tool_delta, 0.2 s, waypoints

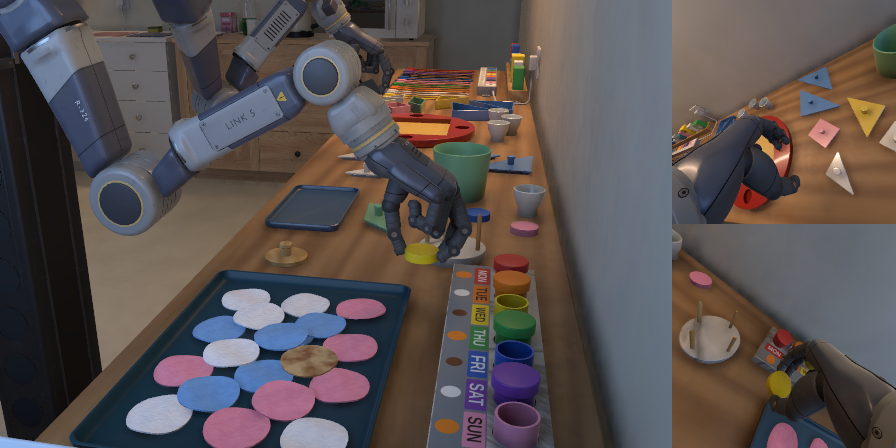R 102 320 785, -1 100 0, 97 1 -23, 36, tips 15 21 124, 24 71 125, 6 72 125, -10 40 60, -21 40 54. L 61 242 1480, 0 100 0, -99 0 -13, 49, tips 15 -15 124, 24 -79 125, 6 -79 125, -10 -40 66, -21 -39 60. Base. Camera 384, 0 35 94, 100 1 0

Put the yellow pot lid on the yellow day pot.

R444574491499500500485t501512497i499493499m500493498r500501496l500501498 L500501500500500501499t500500500i500500500m500500500r500500499l499500499 B500499500
